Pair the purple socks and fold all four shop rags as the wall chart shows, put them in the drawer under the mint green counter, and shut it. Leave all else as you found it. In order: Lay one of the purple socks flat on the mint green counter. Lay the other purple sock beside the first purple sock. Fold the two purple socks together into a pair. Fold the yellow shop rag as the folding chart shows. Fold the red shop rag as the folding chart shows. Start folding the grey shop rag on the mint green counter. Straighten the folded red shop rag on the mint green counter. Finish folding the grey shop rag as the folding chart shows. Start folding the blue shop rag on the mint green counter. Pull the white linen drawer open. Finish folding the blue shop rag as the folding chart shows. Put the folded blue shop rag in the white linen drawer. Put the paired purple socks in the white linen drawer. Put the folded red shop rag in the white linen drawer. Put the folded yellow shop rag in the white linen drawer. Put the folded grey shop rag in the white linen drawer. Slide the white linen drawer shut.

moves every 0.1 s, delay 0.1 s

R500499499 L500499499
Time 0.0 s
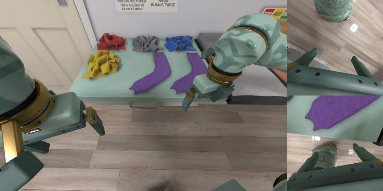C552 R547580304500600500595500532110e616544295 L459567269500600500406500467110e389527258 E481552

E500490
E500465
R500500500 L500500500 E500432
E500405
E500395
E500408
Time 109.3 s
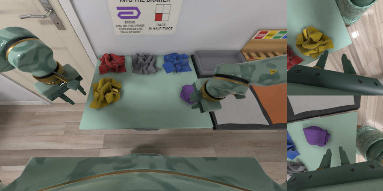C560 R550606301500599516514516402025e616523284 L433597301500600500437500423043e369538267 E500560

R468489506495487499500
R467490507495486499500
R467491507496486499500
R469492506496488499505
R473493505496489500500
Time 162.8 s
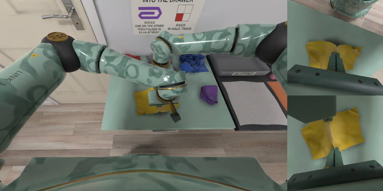C560 R513614327496599484401494490003e578539307 L515616303496599516401497490002e447547307 E500560

hold
R499498500 L500498499
hold
hold
hold
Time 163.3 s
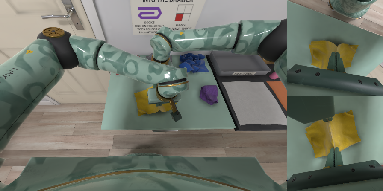C560 R512611327496599484401494490003e578538307 L514614303495599515401496490002e447545307 E500560

L500501499500500500511
L500501498500500500524
L500501498
L500501498500500500504
L500500497501500500500
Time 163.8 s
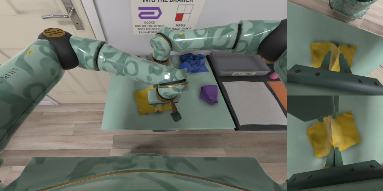C560 R512611327496599484401494490003e578538307 L514614303495599515401496490030e447545307 E500560

L500499496501500500504
R500500499500500501500 L501499494502500499500
L501499493503500499504
L501499491504500499500
L500499490504500498504
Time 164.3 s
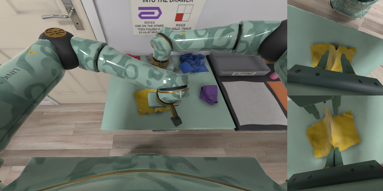C560 R512612327495599484401493490003e578538307 L515614300496598519401498490038e448545307 E500560

L500499490504500498500
L501498491504500498504
L501498491504500499500
L501499492503501499504
L500500494502500499500
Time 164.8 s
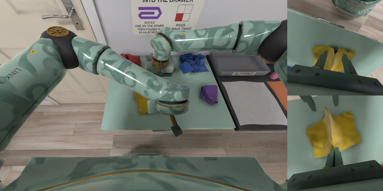C560 R512612327495599484401493490003e578538307 L515613295499597526401502490050e450544307 E500560

L500499496
L500499498501500500500
hold
hold
L496499500499500500500
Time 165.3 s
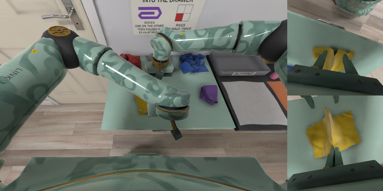C560 R512612327495599484401493490003e578538307 L515613294500596528401503490050e451544307 E500560

L492498501499500500497
L487496503498500500500
L483494505497501500500
L479494506496501500500
L478495507495501500497
